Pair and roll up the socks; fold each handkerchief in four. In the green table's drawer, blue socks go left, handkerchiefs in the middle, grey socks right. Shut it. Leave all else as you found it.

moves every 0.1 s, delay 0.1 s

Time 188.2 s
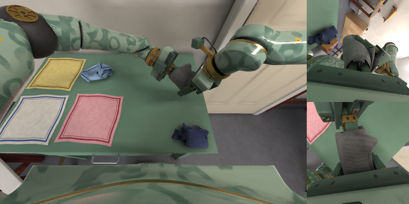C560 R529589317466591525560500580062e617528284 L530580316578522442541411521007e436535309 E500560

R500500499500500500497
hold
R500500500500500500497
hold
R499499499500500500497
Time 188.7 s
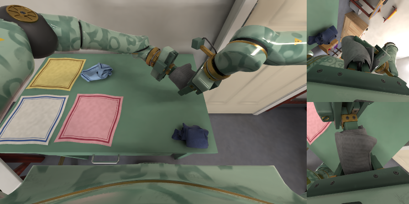C560 R529589318466591525560500580056e617528284 L530580316578522442541411521007e436535309 E500560

hold
R500499499500500500497
hold
R500499499500500500497
hold
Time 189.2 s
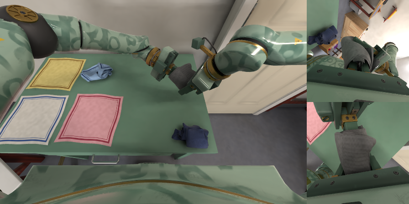C560 R529589317466591525560500580048e617528284 L530580316578522442541411521007e436535309 E500560

R499500499500499500497
hold
R499499499500500500497
hold
R499499499500500500497
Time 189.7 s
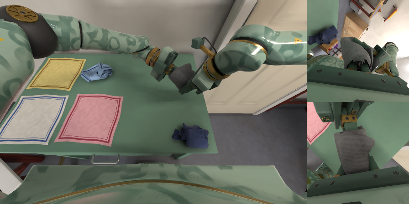C560 R529589318466591525560500580044e617528284 L530580316578522442541411521007e436535309 E500560

hold
R500500499500500500497
hold
hold
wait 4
L500499501501500499510
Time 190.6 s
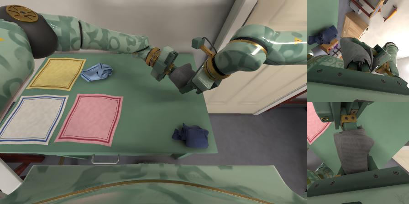C560 R529589318466591525560500580040e617528284 L530580316578522442541411521007e436535309 E500560

L499499501501500499505
L499499501500500500500
R499499499500500500497 L498498502
L496498503
R500500498 L494498505
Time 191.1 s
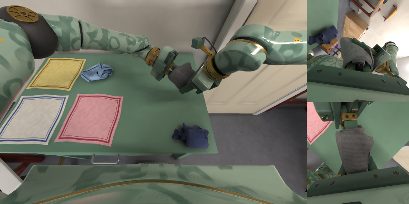C560 R529589318466591525560501580039e617528284 L529580317578522442541411521012e436535309 E500560

L493498505
R500500499501500500497 L494498505
L495498504
R500499499500500500497 L495498503
hold
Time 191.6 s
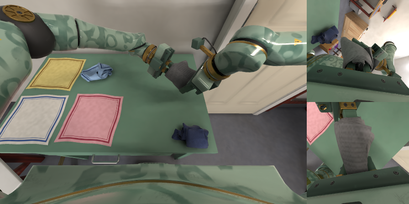C560 R529589317466590526560500580035e617528284 L527579319578522442541411521012e434535309 E500560

R500499499500500500497
R500500500
R500500500500500500497
hold
R500499499500500500497
